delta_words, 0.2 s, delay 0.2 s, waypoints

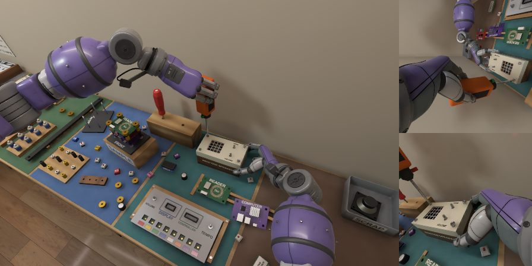R 86 592 417, -75 59 29, 36 0 93, 74, tips 15 5 125, 23 94 126, 6 93 126, -11 43 55. L -21 378 495, 45 71 54, -71 -8 70, 35, tips 19 -25 128, 22 -77 129, 2 -75 131, -17 -72 125. Base. Camera 630, -5 74 68, 100 7 0

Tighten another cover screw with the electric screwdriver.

R right 0 tipaway 0 close 15t503547490i499474499m500475496r500500500 L left 1 down 8 away 1 tipleft 1 close 15t495461487i500515499m502514496r503514496 B500500500
